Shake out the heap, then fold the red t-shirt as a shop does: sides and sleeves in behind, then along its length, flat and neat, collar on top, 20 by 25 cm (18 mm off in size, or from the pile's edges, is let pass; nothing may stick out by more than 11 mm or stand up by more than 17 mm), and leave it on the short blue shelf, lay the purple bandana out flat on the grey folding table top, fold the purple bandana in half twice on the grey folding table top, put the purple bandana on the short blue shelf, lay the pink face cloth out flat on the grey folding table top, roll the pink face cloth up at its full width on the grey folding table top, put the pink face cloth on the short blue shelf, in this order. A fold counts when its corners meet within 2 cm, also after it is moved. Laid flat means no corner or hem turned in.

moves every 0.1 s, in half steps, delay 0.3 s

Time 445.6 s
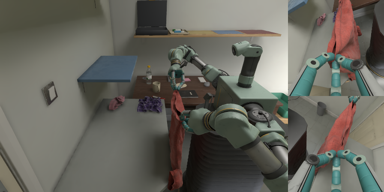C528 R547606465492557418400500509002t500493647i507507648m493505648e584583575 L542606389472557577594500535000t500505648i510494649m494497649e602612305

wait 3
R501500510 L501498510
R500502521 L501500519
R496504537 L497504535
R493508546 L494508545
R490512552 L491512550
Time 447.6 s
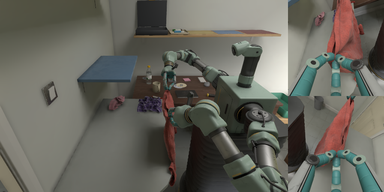C528 R537616486487560421401500516001t500493647i507507648m493505648e592593583 L532616409472560575594500535000t500505648i510494649m494497649e581616313

R462532502504510500500 L461532501496496500500
R463532500504512500500 L461532501496496498500
R462532500504512500500 L461532501496496498500
R462532500503512499500 L461532501496496498500
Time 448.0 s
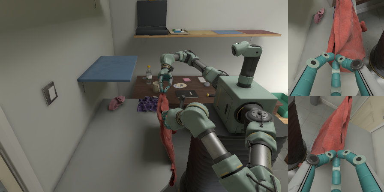C528 R531621488484562423402500521001t500493647i507507648m493505648e590594582 L527621411473562574594500535000t500505648i510494649m494497649e576618316

R459532500503510499500 L459532500496496500500
R461532501503510499500 L459532500
R459530500503510499500 L459530500497496501500
R462532500503510499500 L461532501498496499500
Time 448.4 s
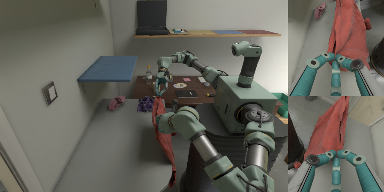C528 R524628488479564426404500528001t500493648i507507648m493505648e587595580 L519628412472564572593499537000t500505648i510494649m494497649e573620318

R460532499504510500500e473500483 L459530500496496500500
R460532499504510500500e470496479 L461530501496496498500
R462528500504510500500 L461528501
R466524500503510499500 L466524500498496499500
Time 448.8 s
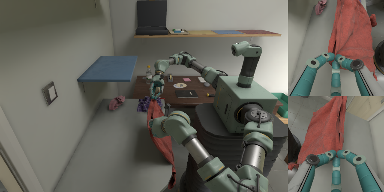C528 R517633488476565428405501533001t500493648i507507648m493505648e583596578 L512633412471565570592500538000t500505648i510494649m494497649e570623320

R475518500 L475520500
R486510501 L487510500497498501500
hold
L500498500
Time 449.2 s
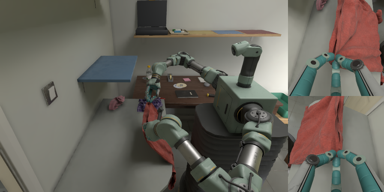C528 R509639488471567431408500538001t500493648i507506648m493505648e579596576 L504639412470566568591499540000t500505648i510494649m494497649e567624323

hold
hold
hold
hold
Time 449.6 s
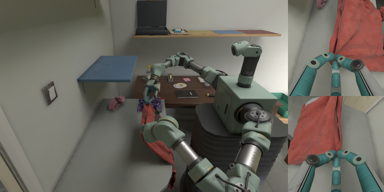C528 R507641488471567432408500540001t500493648i507506648m493505648e577596575 L502641412469567567591500541000t500505648i510494649m494497649e566625324

L501496498
hold
hold
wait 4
R498508499500502500500 L497508501
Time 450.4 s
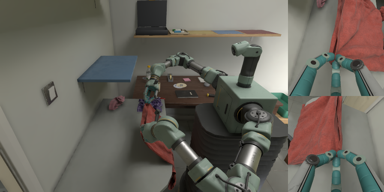C528 R507641488470567432408500540001t500493648i507506648m493505648e577596575 L502641412469567567591500541000t500505648i510494649m494497649e566625324

R494520499500504500500 L493518501500498500500
R487536500500506500500 L486536501
R480546498500506500500 L481546501500496500500
R476554498500508500500 L477554501500496500500
R473556499500508500500 L475554500500494500500
R473554499500510500500 L472554501500494500500
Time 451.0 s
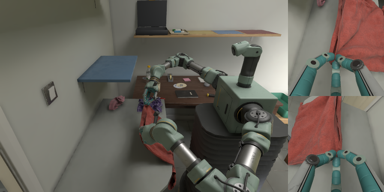C528 R505645488469567433409500542001t500493648i507506648m493505648e577597575 L500645412469567567591500542000t500505648i510494649m494497649e566626324

R470552500502508501500 L470552500
R468550501501510503500 L466552500500494500500
R466552500499510502500 L464550499
R463548500499510502500 L463548500500494500500
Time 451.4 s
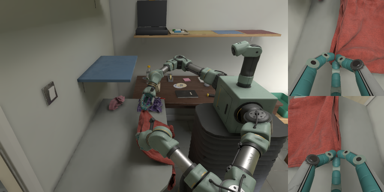C528 R501653488467567434411501545001t500493648i507506648m493505648e573602573 L496653412467567566590500544000t500505648i510494649m494497649e565631325

R462546500500510500500e467524473 L461546501499494502500
R457542499500510500500e466520470 L458544502501494503500
R455542498500510500500 L456542501499494502500
R454540500500512500500 L453538499500492500500
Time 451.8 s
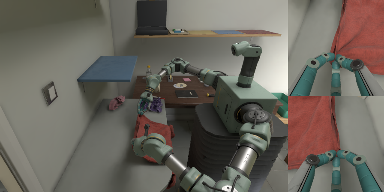C528 R494663488462567436414500551001t500493648i507506648m493505648e569606571 L489663412466567565588499547000t500505648i510494649m494497649e563635328

R453536499502512501500 L452534501500492500500
R450532500502514501500 L449532502500490500500
R449530502500514500500 L449530502500490500500
R446528503499516502500 L446528503499490502500
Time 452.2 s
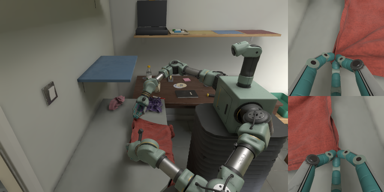C528 R487670488459567438417500555001t500493648i507506648m493505648e565609566 L482670412463567564587500550000t500505648i510494649m494497649e560639332

R446526503499516502500 L444528502499490502500
R444524502501516503500 L443524503499490502500
R443522503502516501500 L443522505500492500500
R443520503500514500500 L443518505500492500500
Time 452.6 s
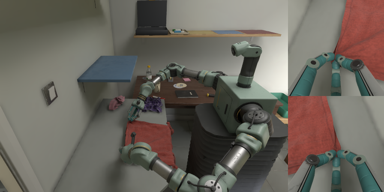C528 R477676488454567442422500563001t500493648i507506648m493505648e560613561 L472676412460567562584500555000t500505648i510494649m494497649e556642337

R442516502500514500500 L443518505500492500500
R443516505500514500500 L443514505499490502500
R443512503500514500500 L443512505499492502500
R452510504500512500500 L450508504499492502500
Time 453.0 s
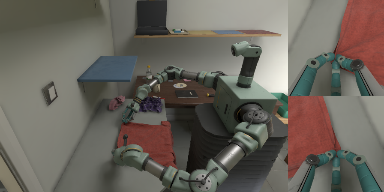C528 R466681489449567446428500569001t500492648i507506648m493505648e555616555 L462681413457567560581499559000t500505648i510494649m494497649e551643345

R462504502501510503500 L461504504
R478500502 L478500502
hold
R502496501500502500500 L500496500502498501500
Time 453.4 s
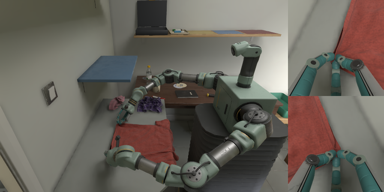C528 R458683490446567450432500574001t500492648i507506648m492505648e551621548 L453683414454567558579500562000t500505648i510494649m494497649e546643353

hold
hold
hold
hold
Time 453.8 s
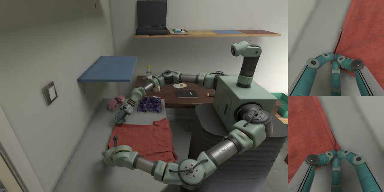C528 R455683490444567451434500575001t500492648i507506648m492505648e550622546 L450683414453567558578500563000t500505648i510494649m494497649e544643356

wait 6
L504496502
B504500500
B513500500
B525500500
B535500500
B540500500
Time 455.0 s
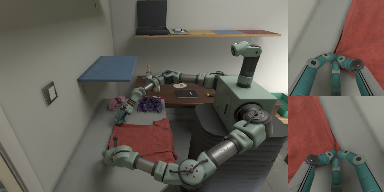C528 R455683490444567451435500576001t500492648i507506648m493505648e549622546 L450683414453567558577500563000t500505648i510494649m494497649e544643356

B539500500
B531500500
B519500500
R512488500 L513488498499500502500
